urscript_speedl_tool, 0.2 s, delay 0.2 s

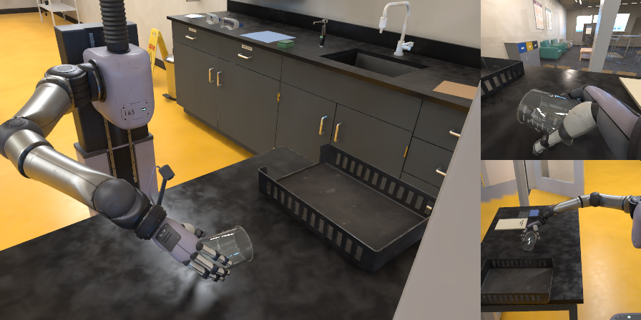R -34 490 508, 63 67 40, 54 0 -84, 81, tips 13 -12 103, 17 86 105, 3 89 105, -10 89 102. Camera 533, 1 50 86, 100 -3 0

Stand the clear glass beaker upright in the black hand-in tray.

speedl(in_tool([0.012, 0.000, 0.007, -0.02, -0.75, -0.03]), a=5)
rq_move(0)
set_thumb([0.000, 0.000, 0.000])
set_index([0.000, 0.000, 0.000])
set_middle([0.000, 0.000, 0.000])
set_ring([0.000, 0.000, 0.000])
